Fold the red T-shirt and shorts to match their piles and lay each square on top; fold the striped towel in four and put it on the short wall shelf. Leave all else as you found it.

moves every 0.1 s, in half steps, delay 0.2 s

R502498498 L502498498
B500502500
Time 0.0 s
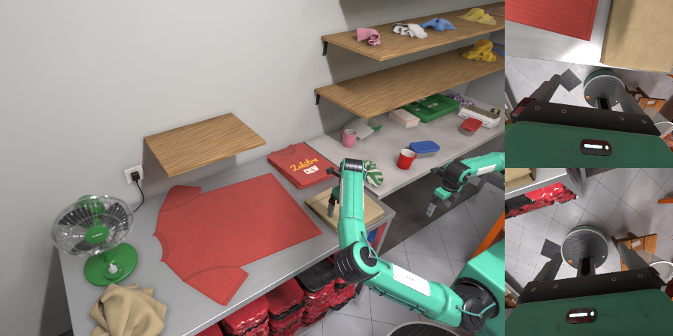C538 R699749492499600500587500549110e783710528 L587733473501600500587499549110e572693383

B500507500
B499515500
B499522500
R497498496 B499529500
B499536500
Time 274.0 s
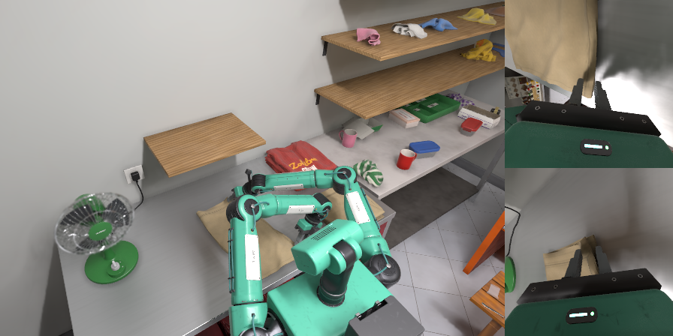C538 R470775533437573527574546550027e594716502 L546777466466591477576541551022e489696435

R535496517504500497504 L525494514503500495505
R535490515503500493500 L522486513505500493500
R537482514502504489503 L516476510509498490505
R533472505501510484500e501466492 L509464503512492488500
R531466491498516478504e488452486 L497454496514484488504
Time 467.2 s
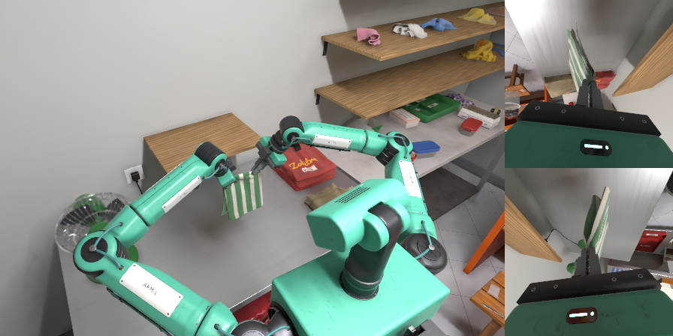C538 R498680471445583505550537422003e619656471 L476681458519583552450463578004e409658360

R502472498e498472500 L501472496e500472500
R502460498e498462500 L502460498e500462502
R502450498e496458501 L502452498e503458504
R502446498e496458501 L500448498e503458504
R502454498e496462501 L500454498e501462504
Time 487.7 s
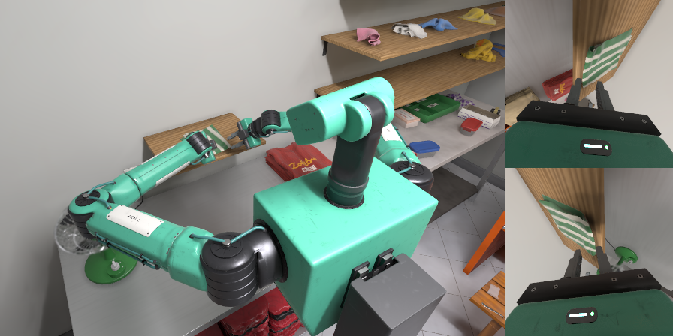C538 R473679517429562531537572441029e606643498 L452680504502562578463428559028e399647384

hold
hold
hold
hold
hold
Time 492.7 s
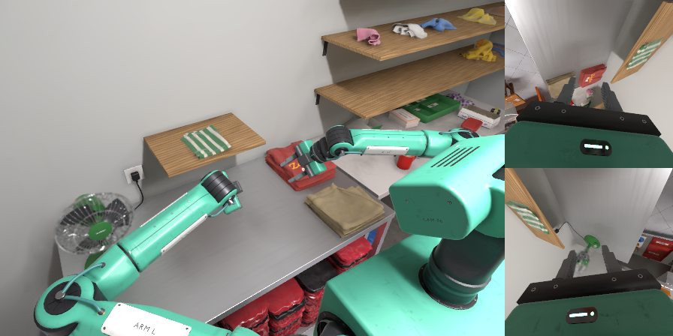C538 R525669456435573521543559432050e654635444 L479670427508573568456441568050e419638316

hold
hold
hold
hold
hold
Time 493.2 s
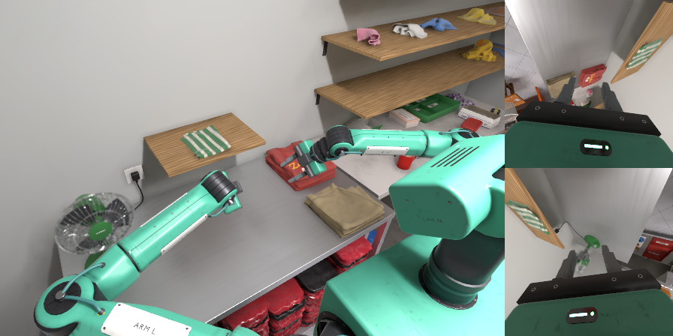C538 R525669456435573521543559432050e654635444 L480670427508573568456441568050e419638316

hold
hold
hold
hold
hold
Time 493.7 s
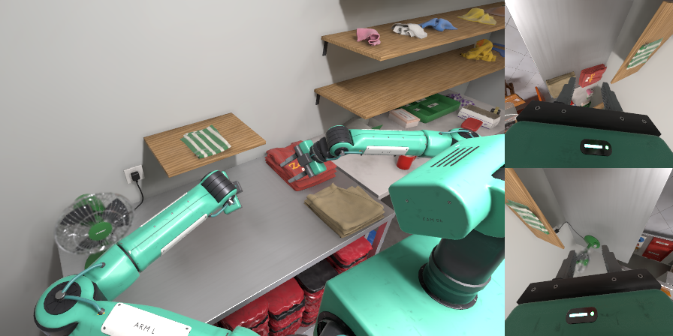C538 R525669456435573521543559432050e654635444 L479670427508573568456441568050e419638316

done
